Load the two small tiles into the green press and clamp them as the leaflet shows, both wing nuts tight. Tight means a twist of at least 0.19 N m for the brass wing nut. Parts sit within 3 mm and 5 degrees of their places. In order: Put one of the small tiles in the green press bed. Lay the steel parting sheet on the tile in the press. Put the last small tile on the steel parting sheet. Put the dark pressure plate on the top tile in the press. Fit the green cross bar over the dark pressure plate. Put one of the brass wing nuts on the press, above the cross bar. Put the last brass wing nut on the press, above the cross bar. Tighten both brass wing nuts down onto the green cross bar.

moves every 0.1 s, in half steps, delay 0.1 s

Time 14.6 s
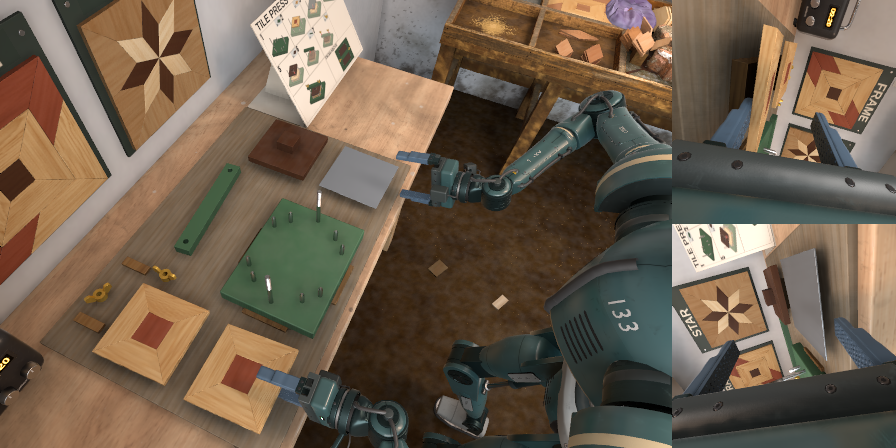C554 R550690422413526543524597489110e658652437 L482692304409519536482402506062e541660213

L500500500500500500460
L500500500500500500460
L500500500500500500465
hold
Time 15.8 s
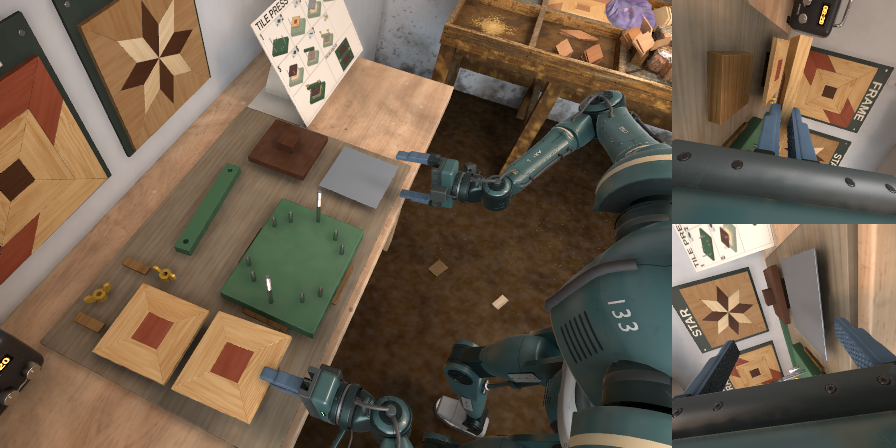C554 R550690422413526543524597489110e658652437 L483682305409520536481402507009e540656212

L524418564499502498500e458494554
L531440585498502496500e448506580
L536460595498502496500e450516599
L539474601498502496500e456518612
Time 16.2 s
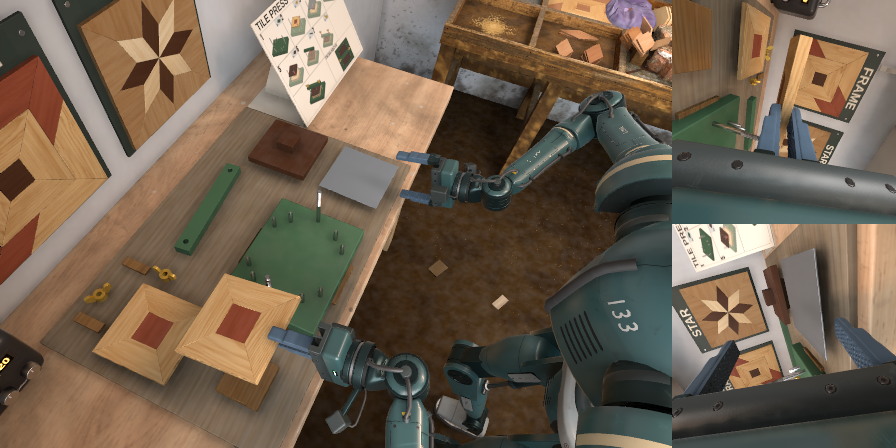C554 R550690422413526543524597489110e658652437 L487665317410522537479403508009e532655222

L539478601500504496500
L540480603500504496500
L539480601498502496500
L539484601498502496500
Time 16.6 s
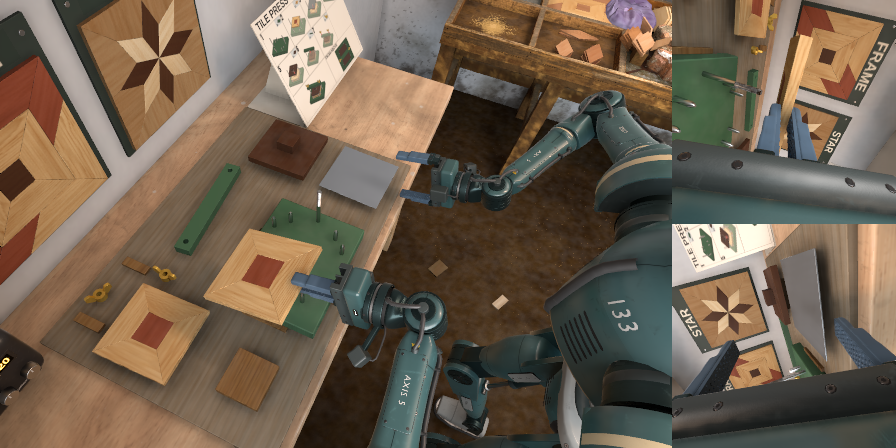C554 R550690422413526543524597489110e658652437 L495660338411526538475403509009e524658246

L539494596498504496500e500498607
L535516583498504496500e509504588
L528540566498502496500e514514566
L515564539
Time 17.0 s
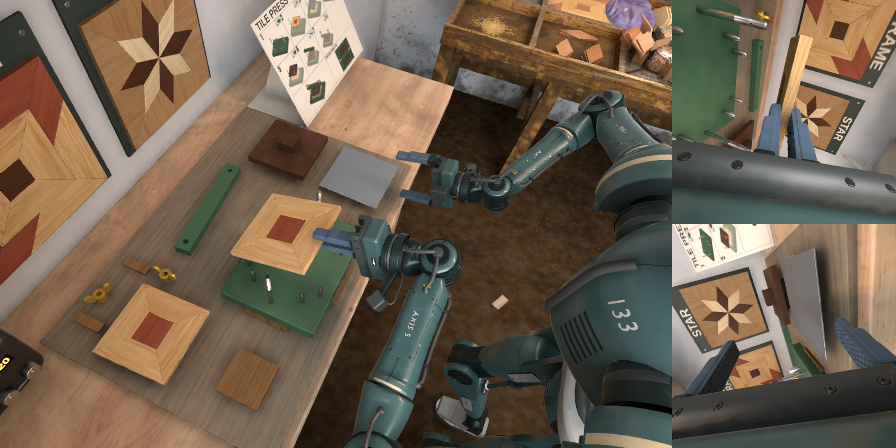C554 R550690422413526543524597489110e658652437 L504661360413530539472405512009e525660272

L507572515
L501566502
L500550500
L499528498
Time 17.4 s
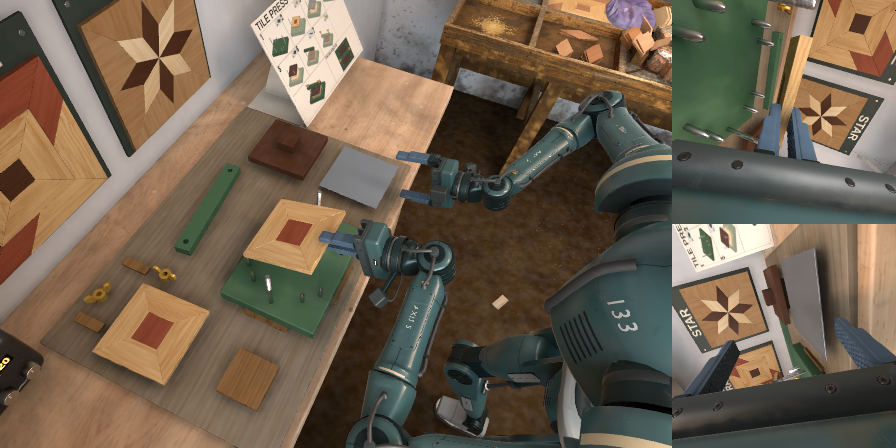C554 R550690422413526543524597489110e658652437 L505673364413531539471405512009e527665273

hold
hold
hold
hold
hold
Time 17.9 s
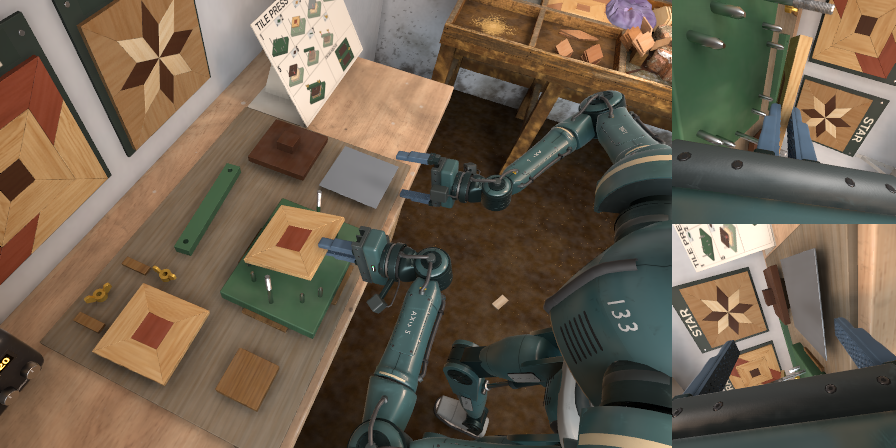C554 R550690422413526543524597489110e658652437 L505677364413531539471405512009e528667272

L500498500
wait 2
R491506504501500502500 L504508498
R478512510 L507518497500498500500
R467516515502500504500 L507528497
R462514517502500505500 L504530498
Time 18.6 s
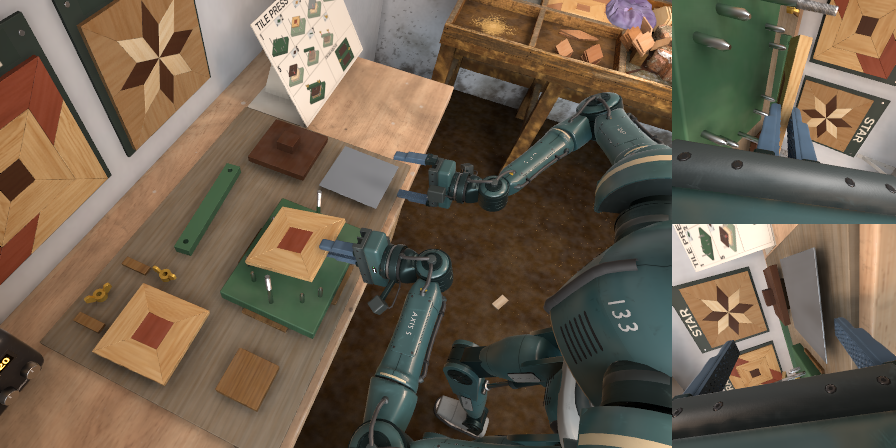C554 R547691423413525543523597489110e655655437 L506679363413531538471405512009e529669272

R462508517502500505500 L500532500
R465502516502500505500 L498530501
R473500512504500505500 L498524501e503502501
R483500510504500505460 L500518500500500500510
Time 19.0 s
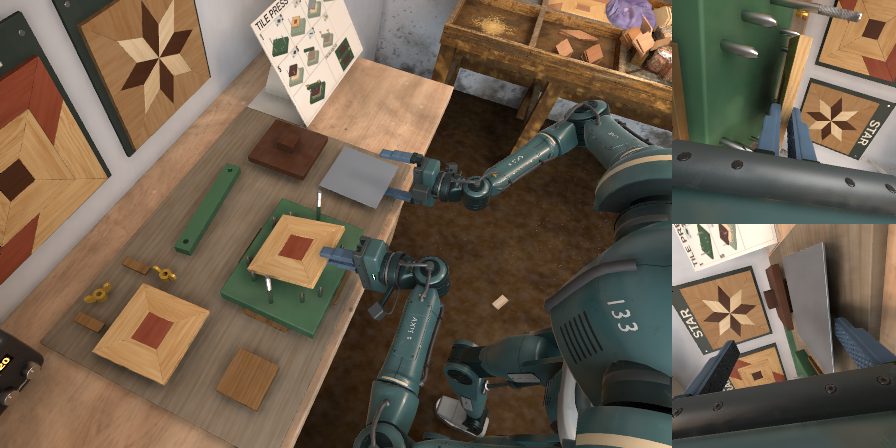C554 R540693426412521543519598491110e652658436 L506685363413531538471405512009e530671271

R489500505501500502460 L500510500500500500508
R495502502500500500460
R496498502500500500460
R500498500500500500460 L498500501500500500506
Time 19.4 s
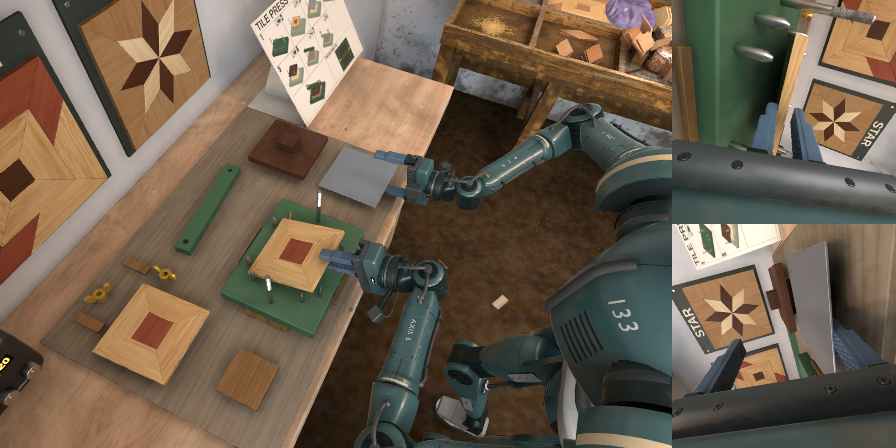C554 R537693428412519543517598492090e650659436 L506688363413532538471405512018e530671271

R500498500500500500460 L495502502
R500500500500500500460 L491506504500500500510
R500500500500500500460 L493516503
R500500500500500500460 L498524501
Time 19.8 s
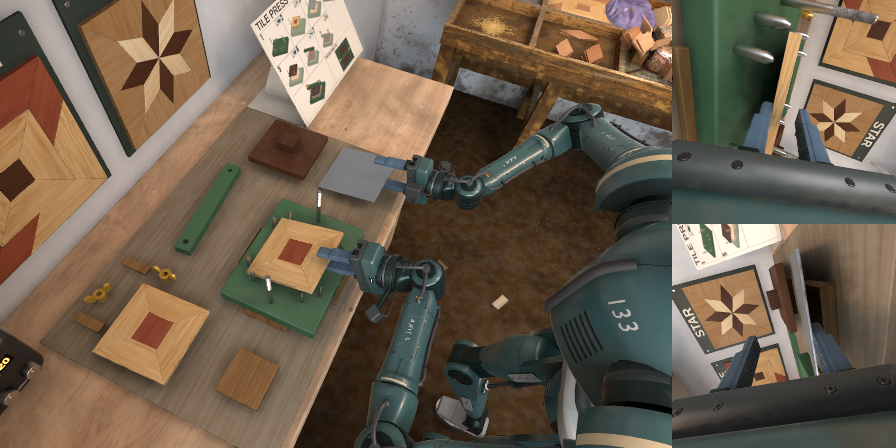C554 R537693428412519543517598492054e650659436 L505689364413532538471405512030e530671271

R500500500500500500460 L509522496
R500500500500500500464 L516514493
L524508489
L527502486
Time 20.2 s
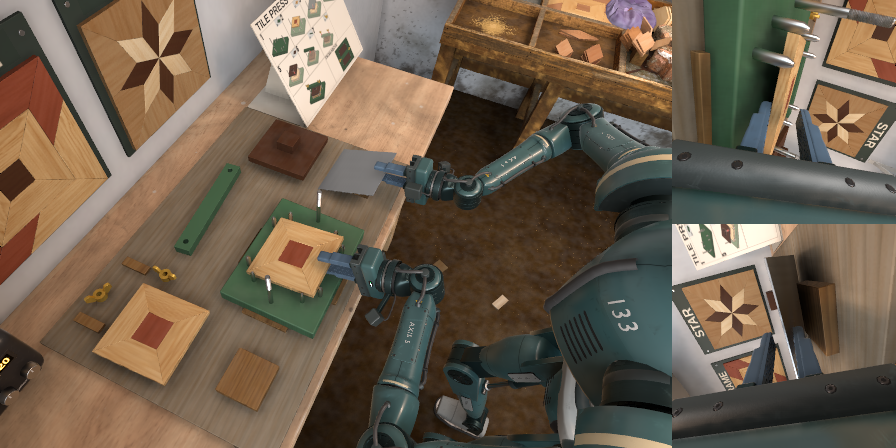C554 R537693428412519543518598492013e650660436 L507693363413532538471405512030e532674271

L526500489
R500494500 L520500491
hold
hold
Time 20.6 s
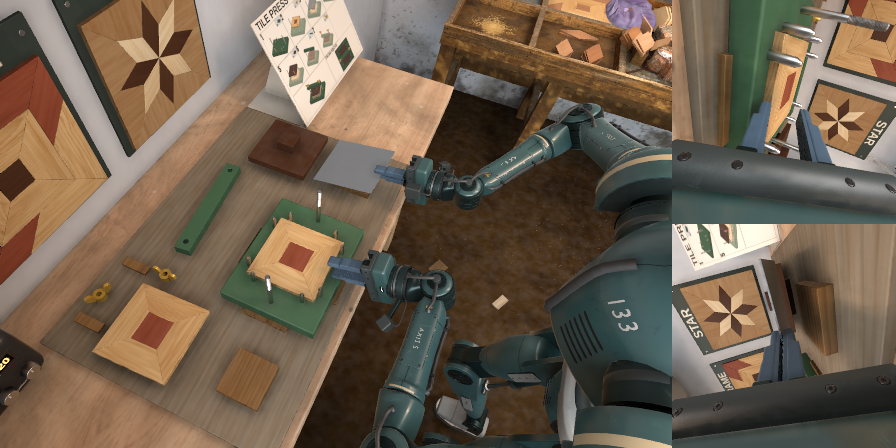C554 R537694428412520543518598492001e650659436 L511693361413532538471405512030e532675270

hold
hold
R500496500
R499494498
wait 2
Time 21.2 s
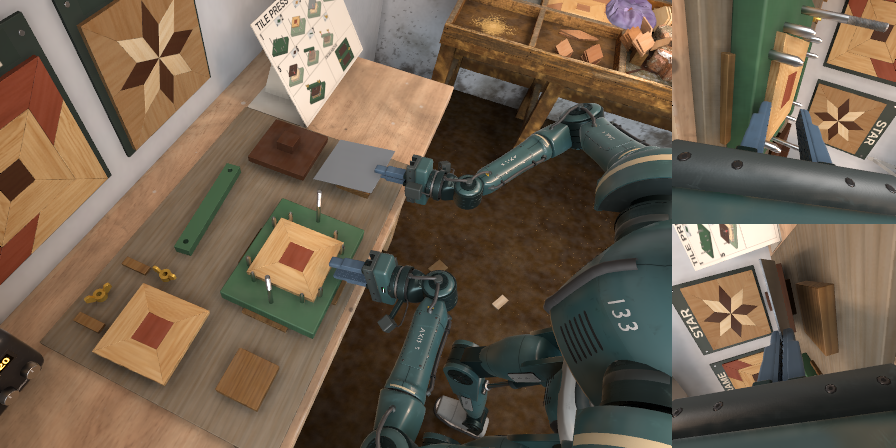C554 R537693428412520543518598492001e650659436 L512693361413532538471405512030e533675270

hold
R500474500 L512492492500500500509
R498448496 L522478486500500500519
R494420487 L510450478e485480491
